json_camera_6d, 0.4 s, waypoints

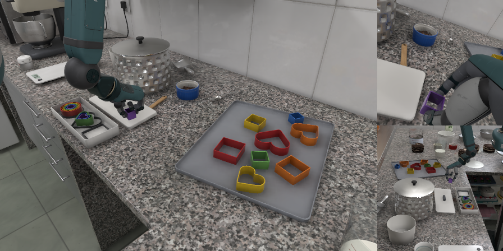R -176 -41 822, -15 59 79, 88 -29 38, 11, tips 15 28 124, 16 64 125, 6 43 68. Base. Camera 498, -3 -83 -56
{"arm": {"position": [-0.176, -0.041, 0.822], "rotation": [-0.454, -0.753, 0.476, 0.878, -0.289, 0.381], "gripper": 0.011, "thumb": [0.015, 0.028, 0.124], "index": [0.016, 0.064, 0.125], "middle": [0.006, 0.043, 0.068]}, "base": [0.000, 0.000, 0.000]}

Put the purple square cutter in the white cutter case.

{"arm": {"position": [-0.266, -0.030, 0.822], "rotation": [-0.606, -0.694, 0.389, 0.765, -0.376, 0.522], "gripper": 0.000, "thumb": [0.015, 0.032, 0.123], "index": [0.015, 0.060, 0.125], "middle": [0.006, 0.043, 0.068]}, "base": [0.000, 0.000, 0.000]}
